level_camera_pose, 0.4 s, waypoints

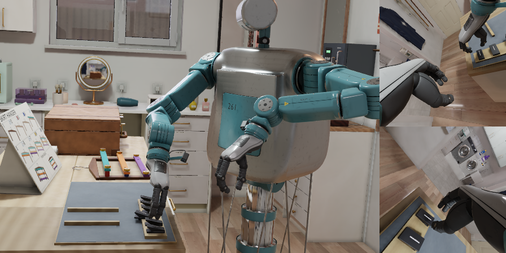R -74 452 1373, -19 98 -3, 16 0 -99, 35, tips 15 22 125, 24 72 125, 6 72 125. L 129 358 1325, 0 100 -1, 77 0 64, 34, tips 15 -22 124, 23 -72 125, 7 -72 125. Base. Camera 530, 1 15 99, 100 -5 0
R481613593481598497516500401035t500500500i500500500m500500500 L532589581500600499577500564034t500500500i500500500m500500500 B500500500

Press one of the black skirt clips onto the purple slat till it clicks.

R481623594481598497516500401035 Lm500499500
